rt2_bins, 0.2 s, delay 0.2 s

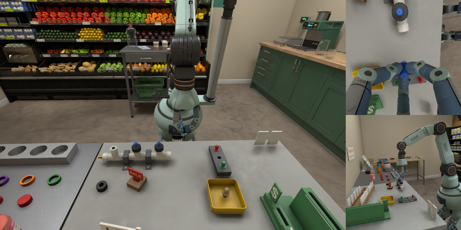R 401 -34 168, 1 1 -100, -77 64 0, 8, tips 0 -11 146, 11 6 146, -12 7 146. Base. Camera 857 -96 499, -85 5 -52, 6 100 1

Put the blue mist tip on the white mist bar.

0 126 91 128 128 129 115 255 128 128 128 128 128 128 128 128 128 128 128 128
